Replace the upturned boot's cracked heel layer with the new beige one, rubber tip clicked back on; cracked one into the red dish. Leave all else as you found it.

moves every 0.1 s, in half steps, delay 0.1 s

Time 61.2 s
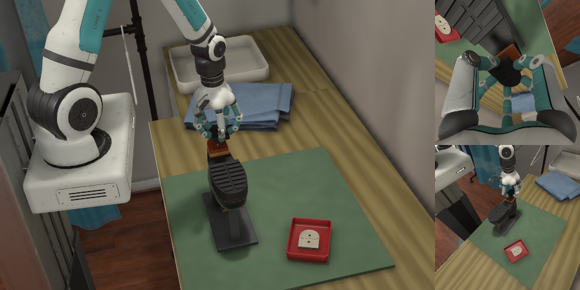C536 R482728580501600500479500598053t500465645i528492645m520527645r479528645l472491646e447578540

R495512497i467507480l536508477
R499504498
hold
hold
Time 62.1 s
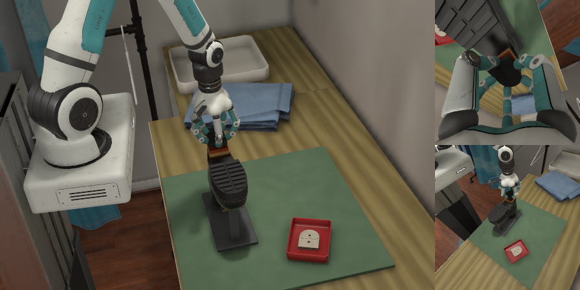C536 R482731580500600500479500598054t500465645i528492645m521527646r479528645l471491646e448579541

R499512498
R497512499
R497514497
R499518496i465506479m474472479r525473480
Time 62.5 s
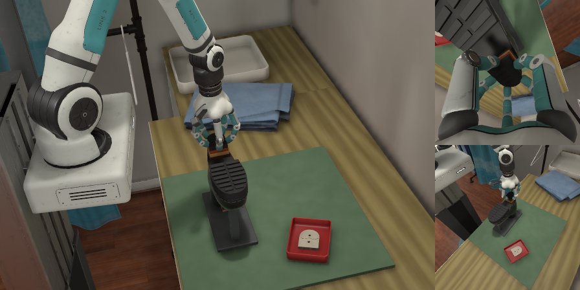C536 R482733580500600500479500598054t500465645i529492645m521527646r479528645l471491646e450581543

R499522496
R499526496t500527487i466510478m477469478r522470479l537512476
R499528496
hold
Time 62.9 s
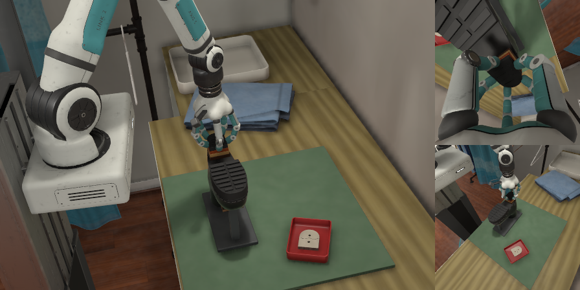C536 R482734580501600500479500598054t500465645i529492645m521527645r479528645l471492646e450582544

hold
R499522496
R499516496501500502500
R499508496
R499500496
R499494496
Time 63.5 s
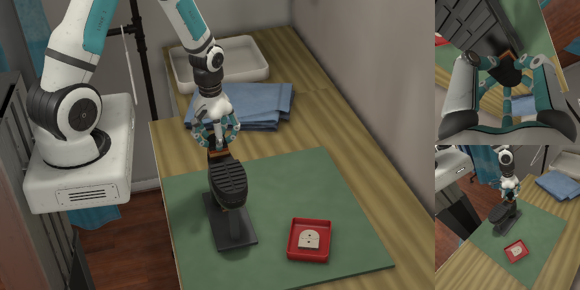C536 R482734580500600500479500598054t500465645i529492645m521527645r479528645l471492646e450581543

R499492496
R499490496
hold
hold
